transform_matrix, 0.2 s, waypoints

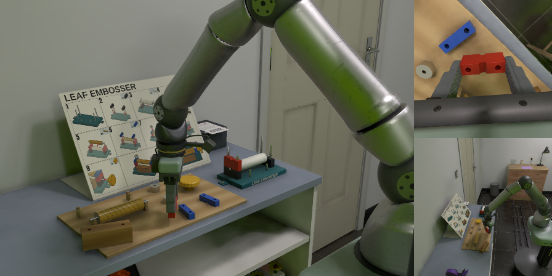R 538 139 63, 1 0 -100, -74 68 -1, 57. Base. Camera -312 778 576, 71 -63 -32, -66 -75 0
matrix: -0.677 -0.736 0.007 0.538 -0.736 0.677 -0.001 0.139 -0.004 -0.006 -1.000 0.063; gripper: 0.057
base: 0.000 0.000 0.000

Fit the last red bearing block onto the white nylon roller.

matrix: -0.640 -0.768 0.002 0.545 -0.768 0.640 0.005 0.108 -0.005 0.002 -1.000 0.098; gripper: 0.047
